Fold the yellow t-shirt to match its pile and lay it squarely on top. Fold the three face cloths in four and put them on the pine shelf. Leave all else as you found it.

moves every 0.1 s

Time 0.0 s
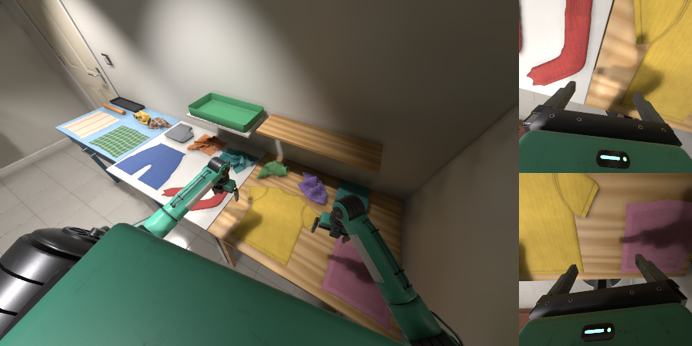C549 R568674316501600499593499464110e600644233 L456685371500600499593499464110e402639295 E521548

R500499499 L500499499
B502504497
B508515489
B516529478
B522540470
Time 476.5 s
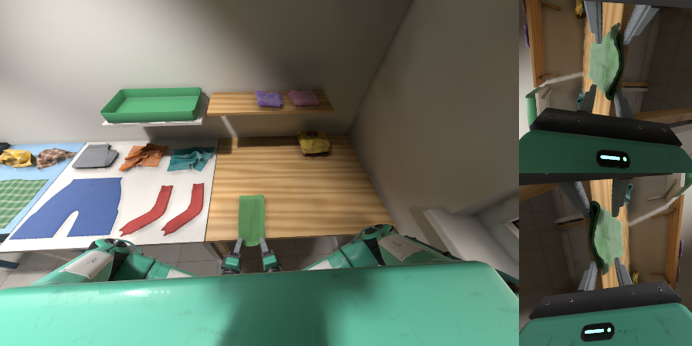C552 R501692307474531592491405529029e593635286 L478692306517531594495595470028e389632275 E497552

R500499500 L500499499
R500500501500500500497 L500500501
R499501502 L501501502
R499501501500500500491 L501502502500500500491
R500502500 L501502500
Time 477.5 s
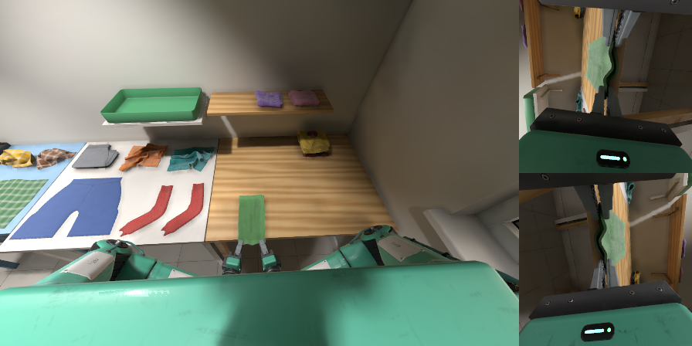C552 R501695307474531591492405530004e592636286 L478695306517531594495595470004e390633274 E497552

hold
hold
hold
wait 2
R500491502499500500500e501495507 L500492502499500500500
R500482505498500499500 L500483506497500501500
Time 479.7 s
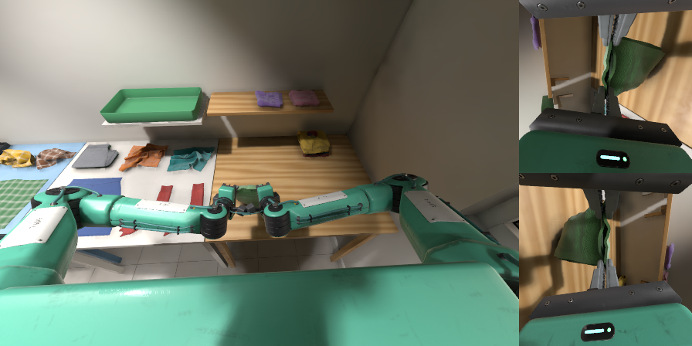C552 R498642342477553582485415551004e601605312 L475643341515553583491585448004e375599297 E497552

R496469524 L496469524498500501500
R495468523498500500500 L495468523498500501500
R495468523 L494467523498500500500
R494466522499500499500 L493467523
R493466521499500499500e492478514 L493467522499500500500
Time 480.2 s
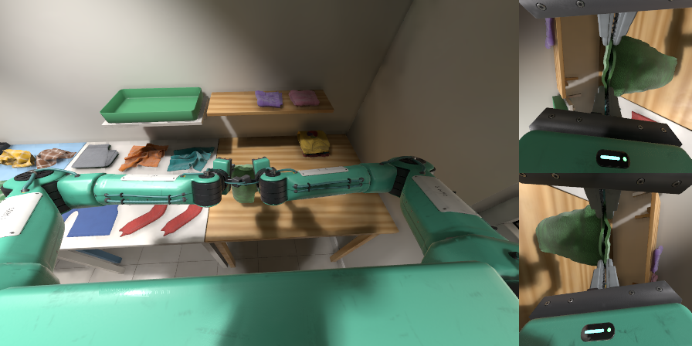C553 R494624356477556580484417553004e599594319 L472624356515556582490583445004e372586301 E497552

R492466521e492476514 L493466521
R493466521499500500500 L493465520499500501500
R493465519 L493465518e496473505
R494465517499500500500 L493465517499500500500
R494464516 L494464517
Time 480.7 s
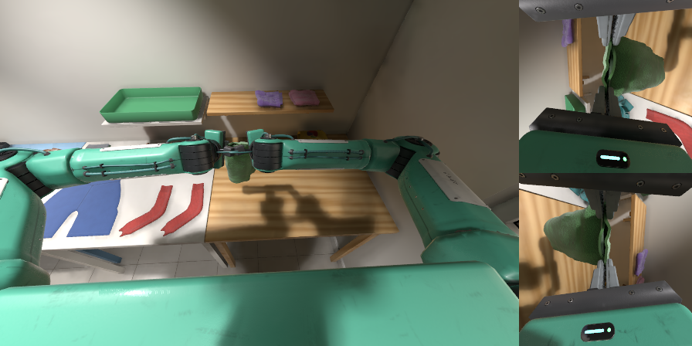C553 R491605367477557579484418555004e595582325 L468605367515557581490582444004e369572303 E497552

R495464515 L495464515
R495462515 L495463515
R495462514 L495463514
R496466512e491477507 L495466512
R497469511 L496468511
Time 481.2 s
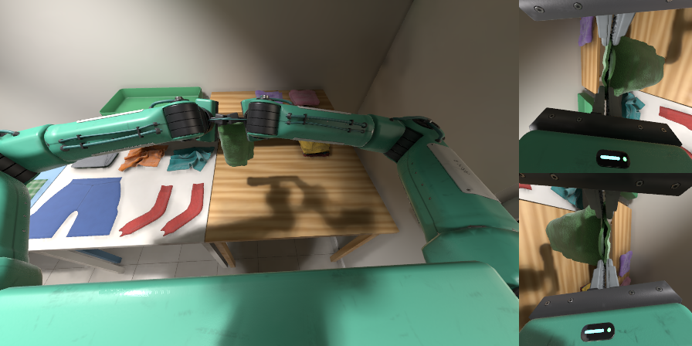C553 R488586376478557579485418555004e591571329 L465586375515557581490582444004e368562303 E497552

R497475507 L497475507e502485502
R498482504 L499482504e500488501
R500490501 L500490501
R501496500 L500496500
hold
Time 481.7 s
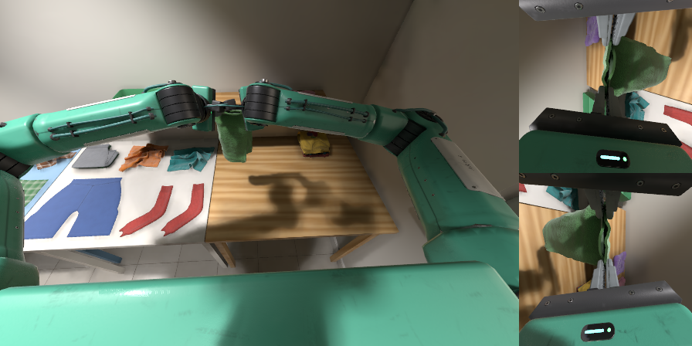C553 R487581378477557579485418555004e590566330 L464581377515557581490582444004e368557304 E497552

hold
hold
hold
R501499498 L501499498
L502499497
